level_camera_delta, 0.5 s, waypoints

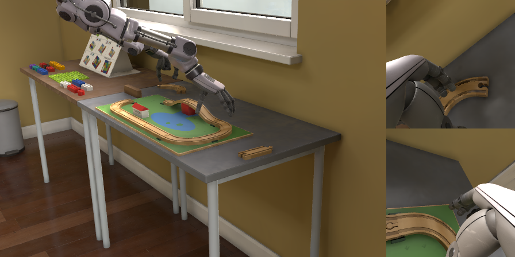R 53 509 1630, 0 100 0, 98 0 -20, 96, tips 15 -12 123, 26 105 124, 5 106 125, -16 106 122, -40 102 103. L -136 523 2207, 0 100 0, -85 0 -53, 57, tips 15 -11 124, 24 -83 125, 5 -82 125, -11 -40 66, -27 -37 59. Base. Camera 1332, -1 33 94, 100 4 0

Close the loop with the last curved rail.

R500500500500500500500 L543518553501486500501t500500500i500500500m500501500r500500500l500500499 B500500500
